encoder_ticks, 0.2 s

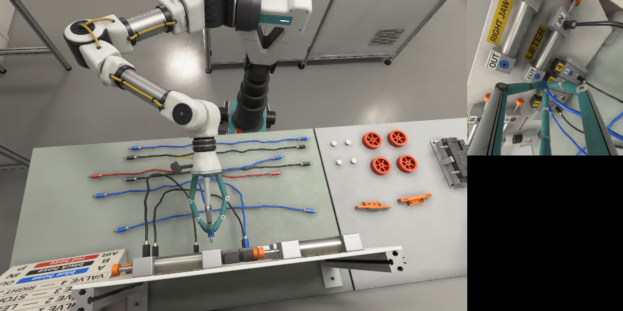R joints 105 55 -91 114 -137 58 66, 728 -148 220, 89 14 -44, -43 -6 -90, 8, tips 0 -12 197, 7 5 198, -8 6 198. Torso joints 292. Base. Camera 797 -125 904, -38 3 -93, -6 100 6
3245,2668,1011,3344,487,2703,2800,8,0,-12,197,7,5,198,-8,6,198,292,0,0,2048

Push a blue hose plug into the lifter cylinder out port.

3245,2665,1011,3337,489,2701,2797,58,0,12,188,-45,-16,164,43,-16,164,292,0,0,2048
